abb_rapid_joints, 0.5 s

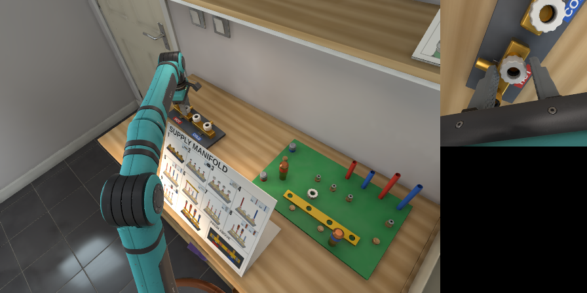R joints -48 22 74 0 83 -84, 611 610 82, 1 0 -100, -74 -67 0, 43. Base. Camera 269 -177 833, 32 54 -78, 76 -64 -13
MoveAbsJ [-48.0,22.2,73.9,-0.3,83.5,-84.0], vmax, fine, tool0;
g_MoveTo 42.7;
Set_base [0.0,0.0,0.0];

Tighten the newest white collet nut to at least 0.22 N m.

MoveAbsJ [-48.0,22.2,73.8,0.0,83.5,-152.2], vmax, fine, tool0;
